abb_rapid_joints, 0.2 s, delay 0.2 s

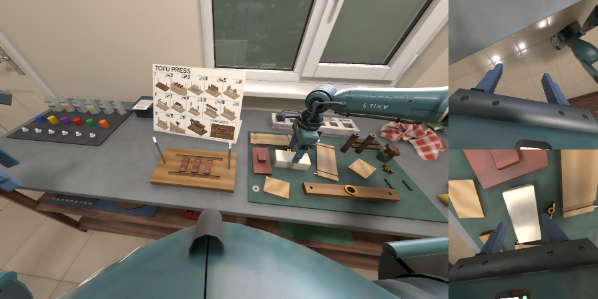R joints 104 56 -116 101 -85 74 -34, 464 -293 79, 1 1 -100, 97 -23 1, 70. L joints 114 90 -94 115 -81 109 -21, 329 429 221, -1 0 -100, -74 -67 1, 76. Torso joints 352. Base. Camera 109 -6 481, 69 -6 -72, -8 -100 0
T_ROB_R: MoveAbsJ [104.4,55.8,-116.5,100.9,-84.6,73.8,-33.9], vmax, fine, tool0;
T_ROB_R: g_MoveTo 69.8;
T_ROB_L: MoveAbsJ [113.9,90.2,-94.0,115.3,-80.9,108.6,-21.1], vmax, fine, tool0;
T_ROB_L: g_MoveTo 75.6;
Set_torso [352.2];
Set_base [0.0,0.0,0.0];

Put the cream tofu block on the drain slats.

T_ROB_R: MoveAbsJ [101.6,55.5,-117.1,99.7,-86.3,71.2,-34.0], vmax, fine, tool0;
